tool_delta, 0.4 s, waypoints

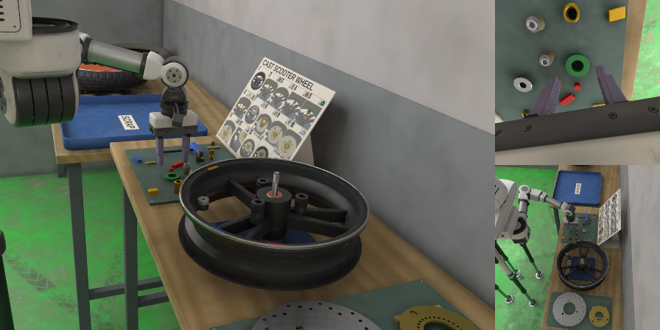R -152 482 1111, 0 100 0, -89 0 -46, 54. Base. Camera 541, 3 40 92, 100 -8 0

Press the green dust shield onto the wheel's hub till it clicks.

R500500506500500500500 B500500500
